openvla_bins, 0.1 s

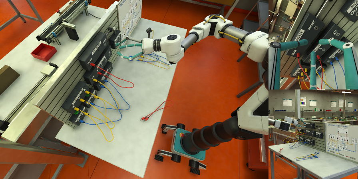R -85 -232 752, -93 -5 37, 30 51 81, 35, tips 0 -24 199, 21 12 200, -21 12 200. Base. Camera 899, 2 -49 -87

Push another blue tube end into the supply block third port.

128 128 128 128 128 128 51 128 128 128 128 128 128 128 128 128 128 119 128
